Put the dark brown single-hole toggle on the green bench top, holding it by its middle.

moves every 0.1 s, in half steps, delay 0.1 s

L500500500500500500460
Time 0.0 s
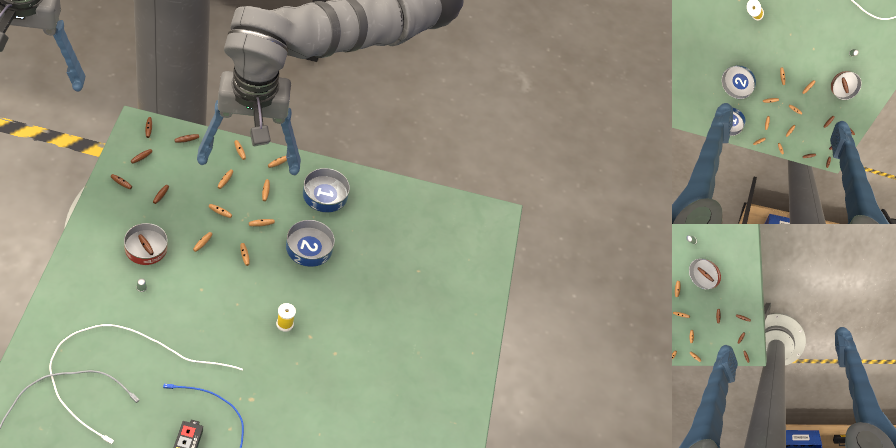C553 R420817547500600500400500505124e346760584 L505825520500600500400500505124e569777570

L488508499500496500460
L472520496500490500460
L446540492500480500500
L424560490500472500460
L408574488500466500460
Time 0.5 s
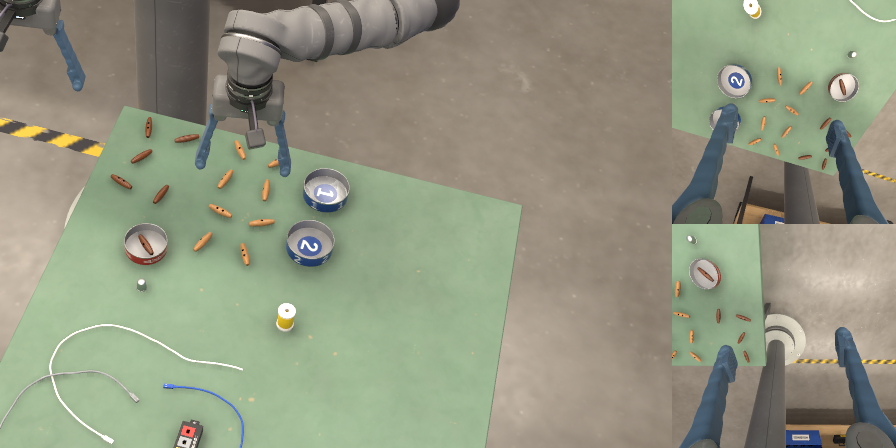C553 R420817547500600500400500505124e346760584 L501827520500600500400500501100e567778569

L400584488500464500460
L400588488500462500460e420550472
L403592487498462502460
L406598488498462502500
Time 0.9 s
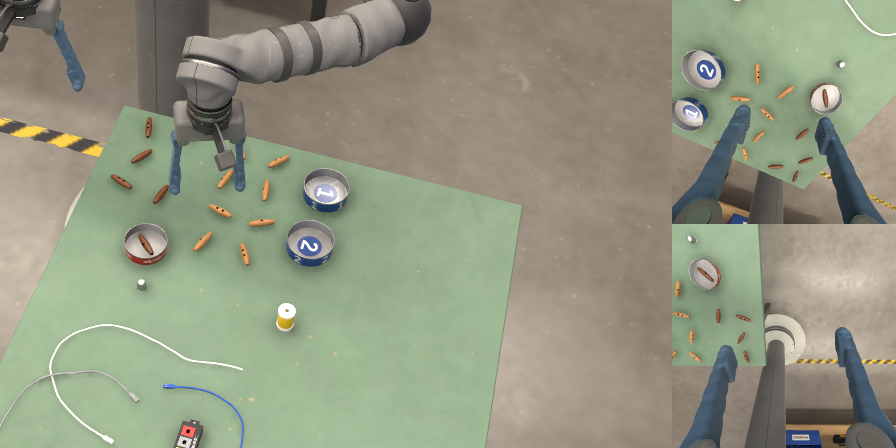C553 R420817547500600500400500505124e346760584 L487839518501600501402501482084e556783564

L410602488498462502500
L418602490498462502500
L428598490498462502460
L442586491498464502468
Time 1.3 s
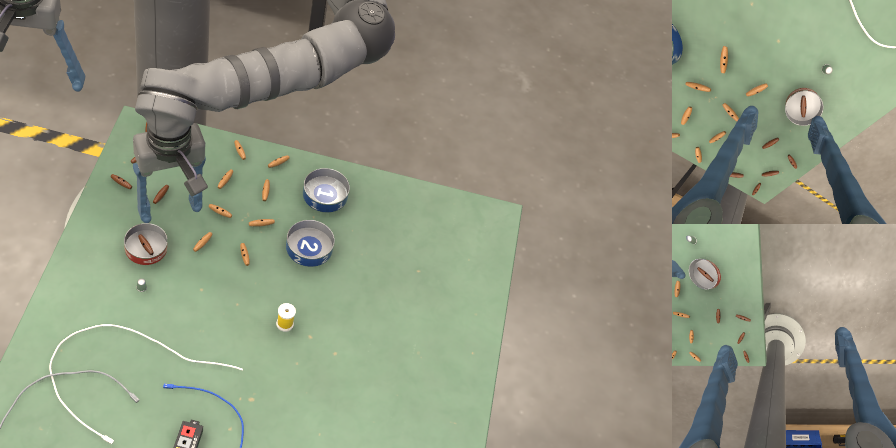C553 R420817547500600500400500505124e346760584 L474854516500600501407501463052e543791561

L458570495498470500500
L472548496498480500500
L486526499498488500500
hold
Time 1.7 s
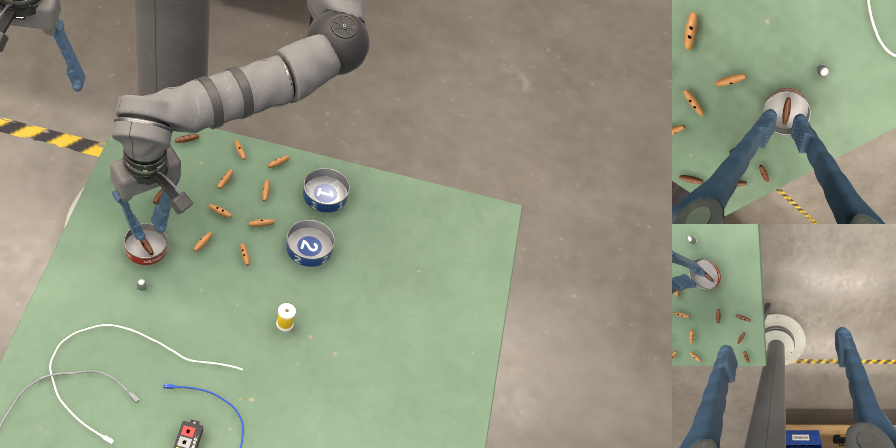C553 R420817547500600500400500505124e346760584 L466866515501600501415501448020e535797561

L498504500
hold
hold
L500502500
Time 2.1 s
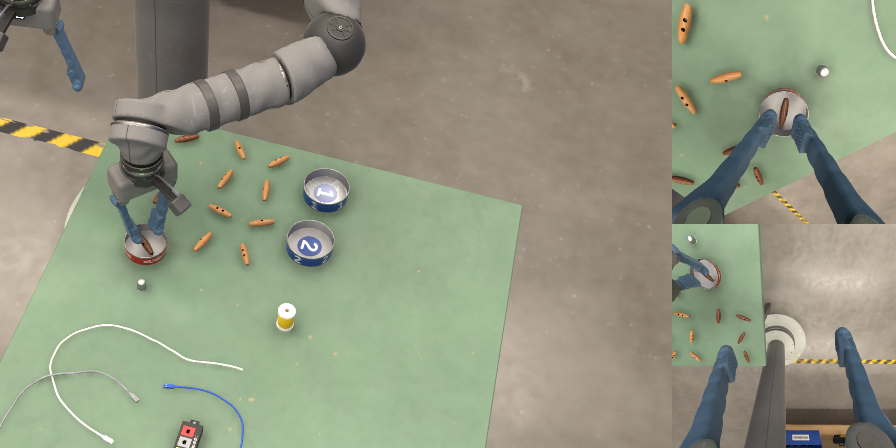C553 R420817547500600500400500505124e346760584 L465867515501600500416501446020e534798561

L500518500
L500534498
L500548498
L500550500
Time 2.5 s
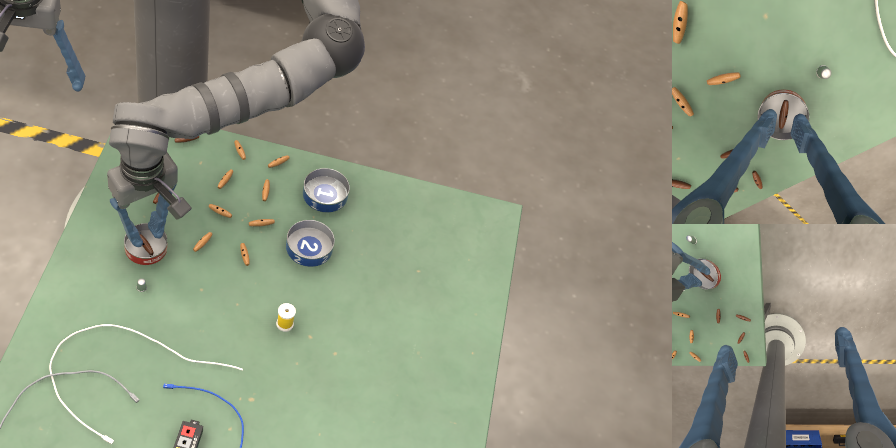C553 R420817547500600500400500505124e346760584 L465870515501600500416501446020e534799561

L500542500
L500532500
L500520500
hold
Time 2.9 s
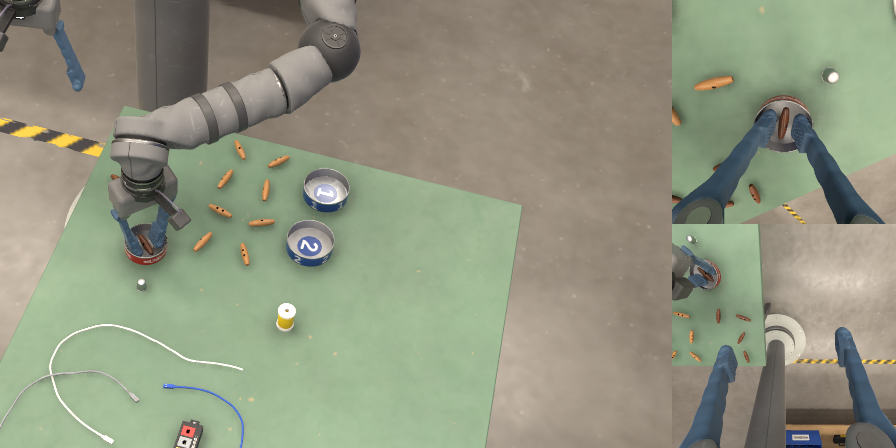C553 R420817547500600500400500505124e346760584 L465877515501600500416501446020e533803562

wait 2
L500504500500500500490
L500504500500500500490
L500504500500500500490
hold
